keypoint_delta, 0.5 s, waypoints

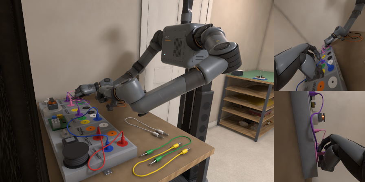R -381 356 1019, -82 57 10, -39 -42 -82, 0, tips 11 36 106, 25 55 110, 6 45 64, -14 43 56. L -132 271 693, -35 87 36, 60 50 -62, 9, tips 17 -28 107, 26 -64 109, 6 -44 75, -13 -40 67. Base. Camera 408, 1 28 96, 100 -4 0

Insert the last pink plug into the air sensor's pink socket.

R500486499504505510495496492t508491501i501511499m500499512r500497512 L501500500502502497496498502t500500500i500499500m500500500r500500500 B500500500
